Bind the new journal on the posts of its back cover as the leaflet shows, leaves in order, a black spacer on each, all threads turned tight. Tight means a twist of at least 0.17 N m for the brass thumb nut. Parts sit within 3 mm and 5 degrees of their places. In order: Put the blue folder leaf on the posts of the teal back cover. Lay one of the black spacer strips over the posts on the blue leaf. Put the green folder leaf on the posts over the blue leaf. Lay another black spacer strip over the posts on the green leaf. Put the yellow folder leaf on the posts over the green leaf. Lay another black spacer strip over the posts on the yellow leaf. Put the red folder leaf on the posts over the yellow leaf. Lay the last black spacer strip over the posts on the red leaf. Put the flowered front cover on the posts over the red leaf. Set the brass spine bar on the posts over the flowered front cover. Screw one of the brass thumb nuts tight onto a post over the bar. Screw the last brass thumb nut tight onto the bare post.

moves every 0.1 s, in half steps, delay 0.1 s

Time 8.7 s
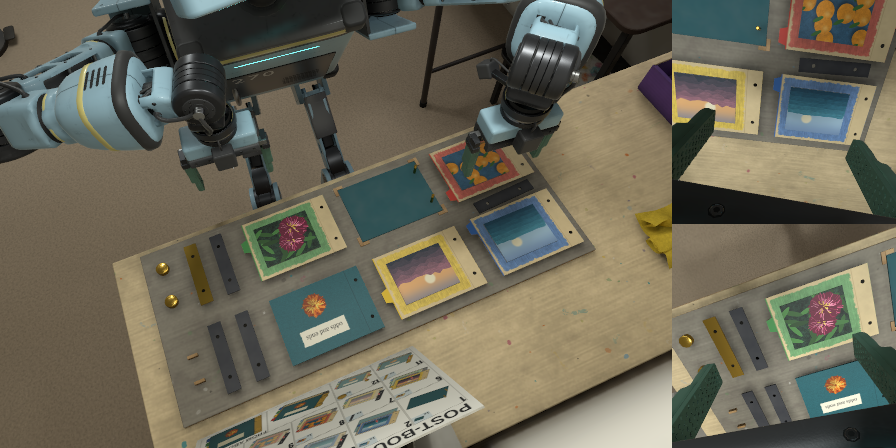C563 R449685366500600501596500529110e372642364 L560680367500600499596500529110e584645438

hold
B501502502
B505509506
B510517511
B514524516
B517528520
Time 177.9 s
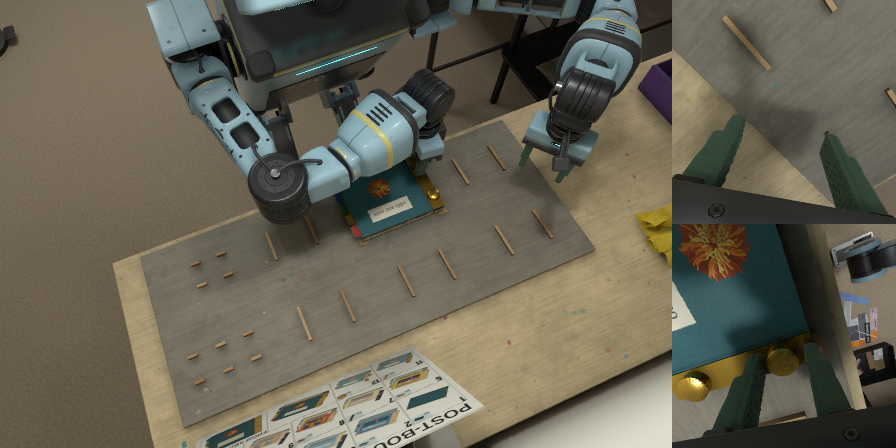C563 R532730400499600500469500595033e469679356 L591715385501600500414500552064e621673455

hold
R500500500500514500466
R500500500500534500500
R500500500500568500500
R500500500500598500500
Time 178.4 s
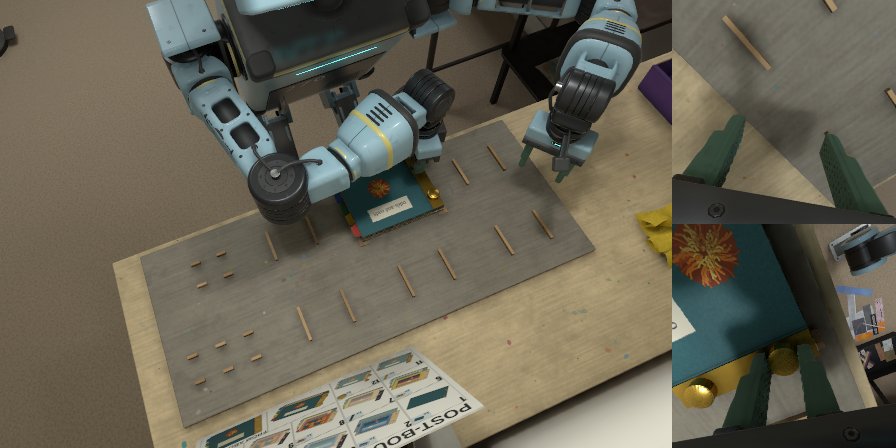C563 R532730400499600500496500600023e469679356 L591715385501600500414500552064e621673455

R500500500500610500500
R500500500500612500500
R500500500500614500500
R500500500500616500500
R500500500500614500500e500496500
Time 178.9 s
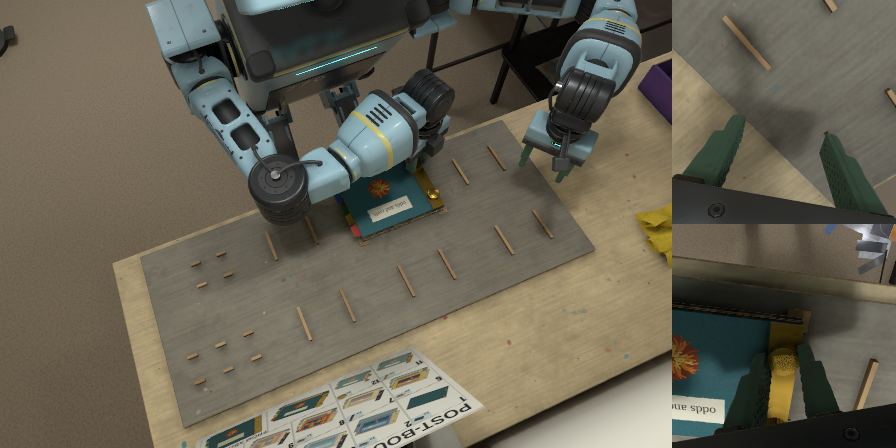C563 R532730400499600500586501552023e469680356 L591715385501600500414500552064e621673455

R500500500500614500500
R500500500500614500500
R500500500500616500500
R500500500500614500500
R500500500500614500500
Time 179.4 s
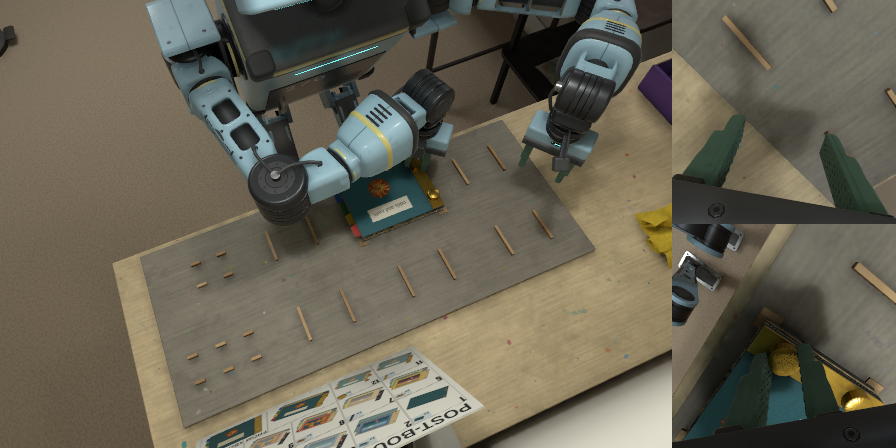C563 R532730400499600500586501449023e469680356 L591715385501600500414500552064e621673455

R502500501500614500500
R502500501500614500500
R502500501500614500500
R502500501500614500500
R500500500500614500500
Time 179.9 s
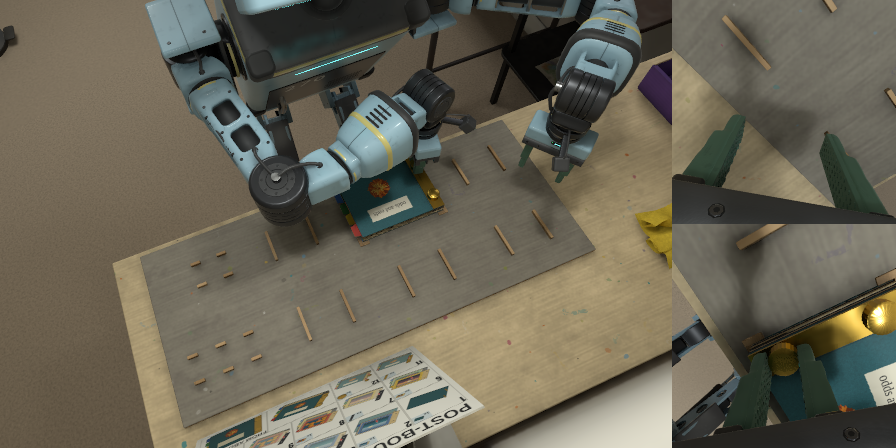C563 R532730400498600500496500400023e469682356 L591715385501600500414500552064e621673455

R500500500500616500500
R500500500500616500500e500496500
R500500500498616499500
R500500500498616499500
R500500500500608500500
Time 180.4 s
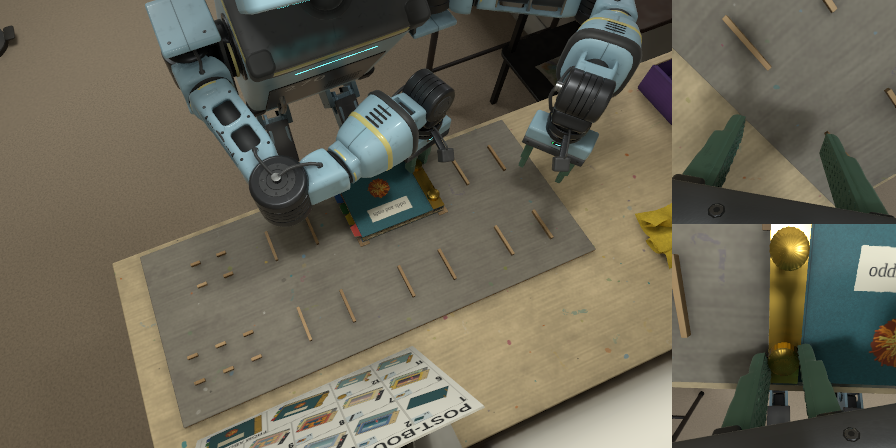C563 R532730400499600499410499456024e469682356 L591715385501600500414500552064e621673456

R500500500500568500500
R501500498500526500500
R500500500
hold
R500500500500502500512
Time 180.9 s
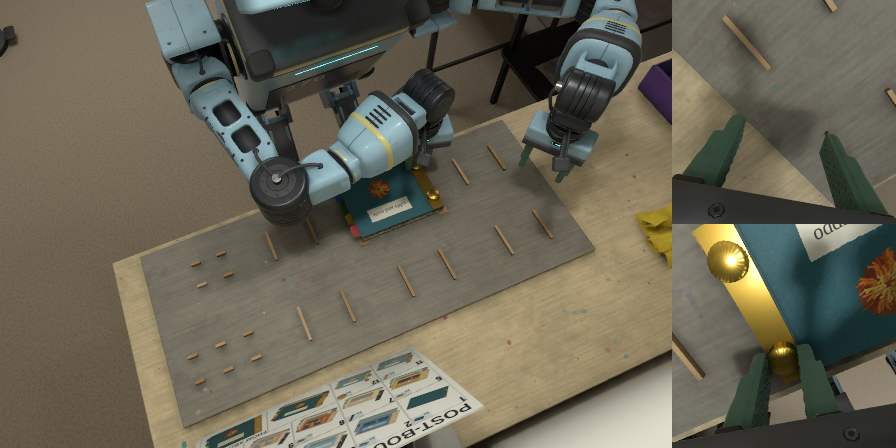C563 R532730400499600499401499484023e469682356 L591715385501600500414500552064e621673456

hold
hold
hold
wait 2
R490470492500502500534
R474444483500506500500
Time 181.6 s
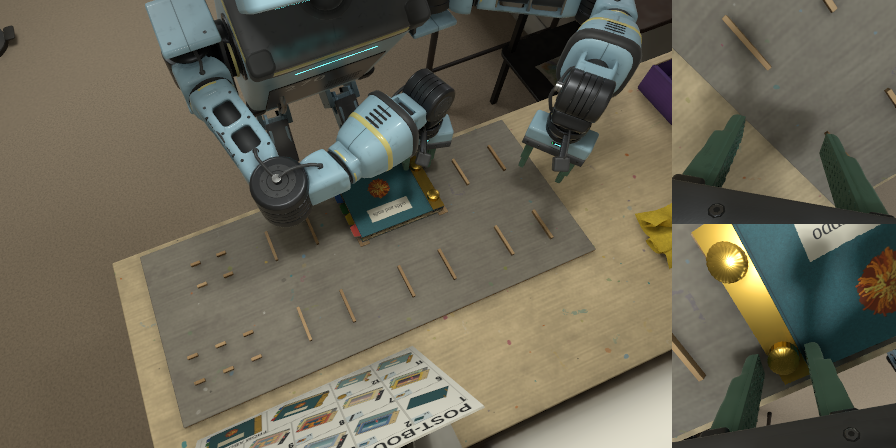C563 R531730400498600499401498485035e469681355 L591715385501600500414500552064e621673456

R441452461500516500500e440466465
R410472442500524500500e404460453
R394482433500528500500e379472451
R391484430502528501500e374486462
R391484430501528503500
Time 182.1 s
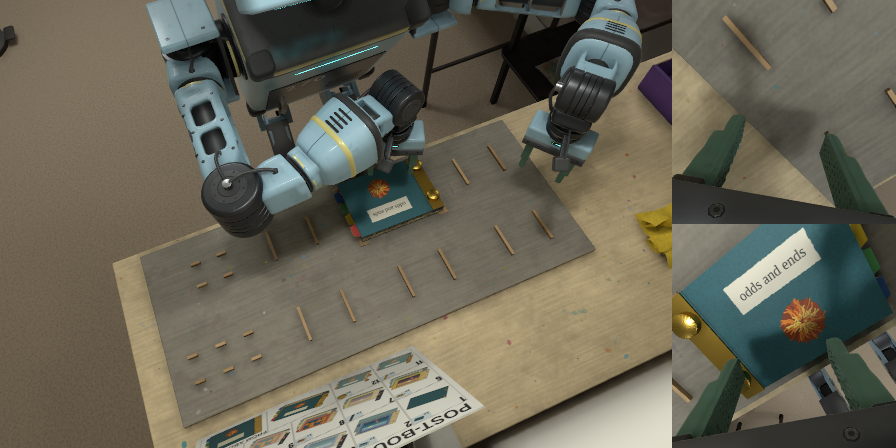C563 R511720387499600499400499504069e443674344 L591715385501600500414500552064e621673456

R393482430499528502500
R390484432499528502500
R392484432500528500500
R393484430502530501500
R393484430501530503500
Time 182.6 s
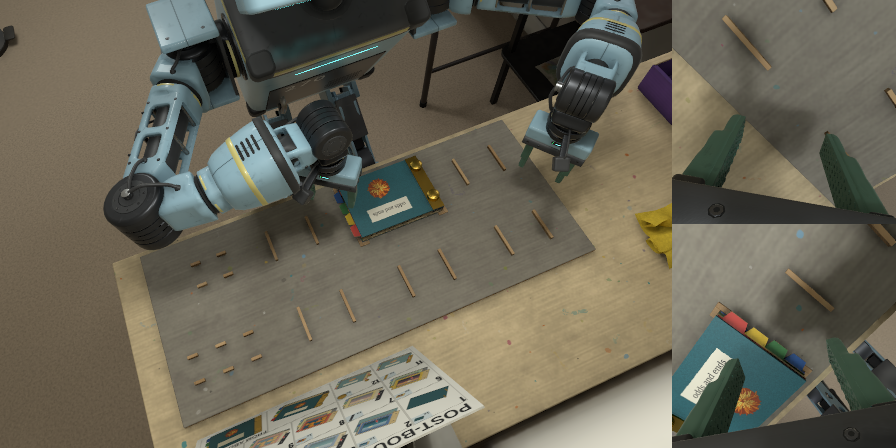C563 R482715368499600500405500530069e406673344 L591715385500600500414500552064e621673456

R394484433499528502500
R399484437499526502500e390492545
R418488447499520502500
R443492462499514502500
R473496480500508500500
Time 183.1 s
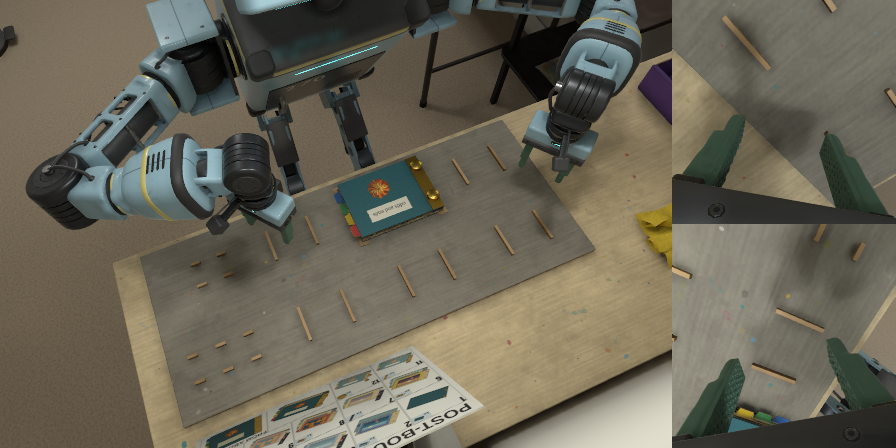C563 R457711351499600501414499552069e381673355 L591715385501600500414500552064e621673456

R491498495
hold
R500500500499500502500
hold
hold
